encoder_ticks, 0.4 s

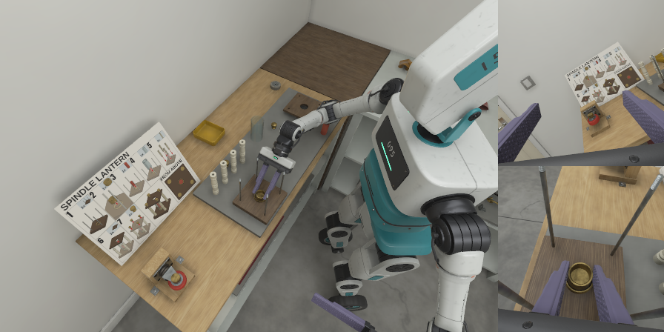R joints 29 32 -38 113 -128 69 -8, 494 -44 69, 39 58 -72, 83 -56 0, 37. L joints -11 35 58 116 108 -75 114, 418 418 315, 83 -55 -7, -53 -75 -40, 128. Torso joints 396. Base. Camera 553 500 1012, -1 -58 -82, -100 0 2
2382,2409,1615,3335,589,2836,1961,37,1928,2444,2704,3367,3279,1193,3342,128,396,0,0,2048

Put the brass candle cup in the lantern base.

2378,2409,1613,3332,586,2829,1958,50,1928,2444,2704,3366,3279,1193,3342,128,396,0,0,2048
